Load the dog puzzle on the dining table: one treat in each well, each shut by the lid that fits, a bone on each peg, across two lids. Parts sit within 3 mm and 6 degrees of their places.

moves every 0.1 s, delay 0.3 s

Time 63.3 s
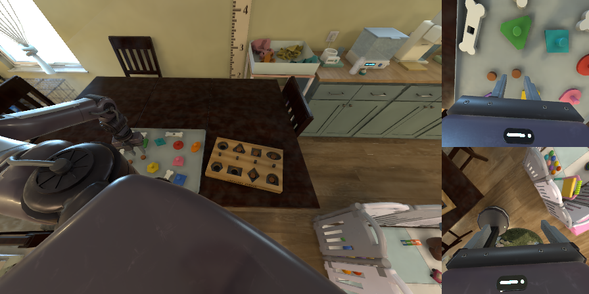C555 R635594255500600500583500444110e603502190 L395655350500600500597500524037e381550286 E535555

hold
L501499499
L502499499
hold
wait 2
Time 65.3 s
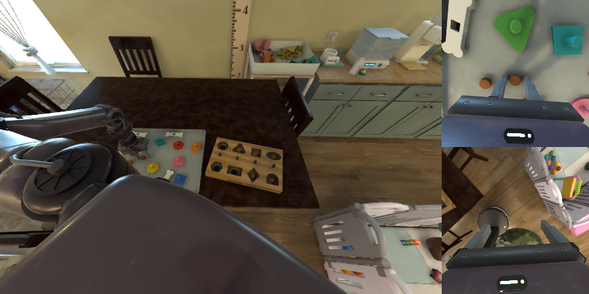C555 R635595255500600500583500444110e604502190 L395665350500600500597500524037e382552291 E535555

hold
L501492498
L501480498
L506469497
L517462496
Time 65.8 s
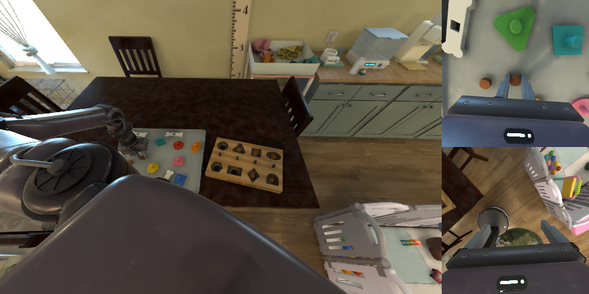C555 R635595255500600500583500444110e604502190 L395665349500600500597500524024e382552290 E535555

L529466493e498501492
L540478491e500504500
L547489491
L550496490
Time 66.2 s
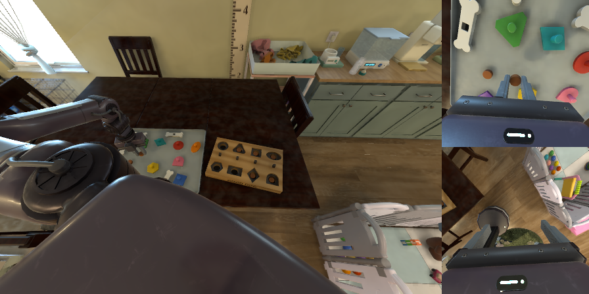C555 R635595255500600500583500444110e604502190 L401651349500600500597500524023e380551285 E535555

L550499490
L550500489
L549500489
L550499489
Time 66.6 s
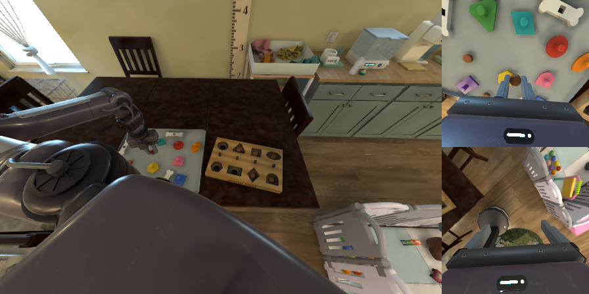C555 R635595255500600500583500444110e603502190 L421647345500600500597500524023e382551291 E535555

L550499489
L550499490
L550499490
L549499490
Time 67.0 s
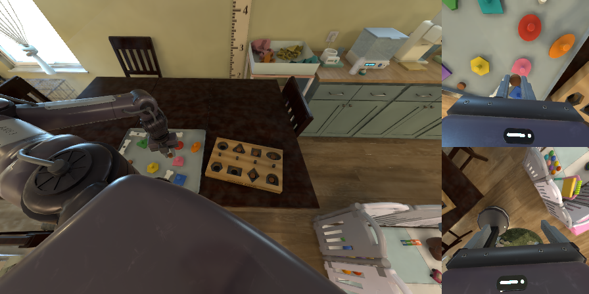C555 R635595255500600500583500444110e603502190 L443647341500600500597500524023e388551305 E535555

Re501501502 L549499490e537498540
L549499490
L549499490
L549500489
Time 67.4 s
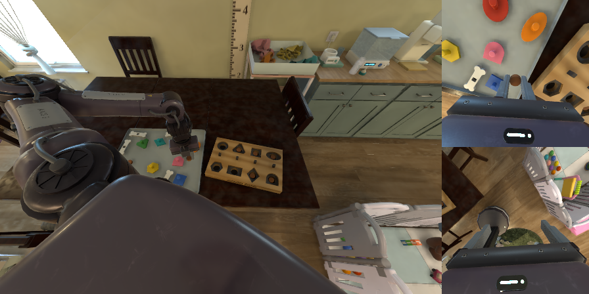C555 R635595255500600500583500444110e603503189 L465647337500600500597500524023e401551323 E535555

L549499490
L549499490e553499523
L548502490
L546507491
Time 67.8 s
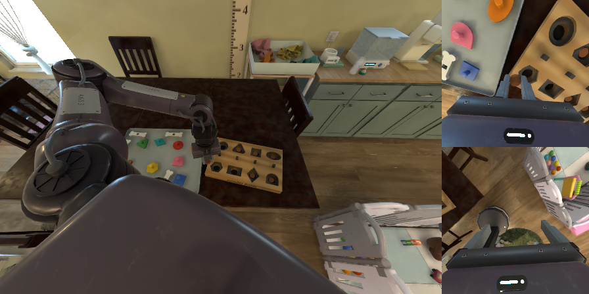C555 R635595255500600500583500444110e603503189 L487647334500600500597500524023e422551337 E535555

L537513492
L523518495
L510518497
L502514499501500499500
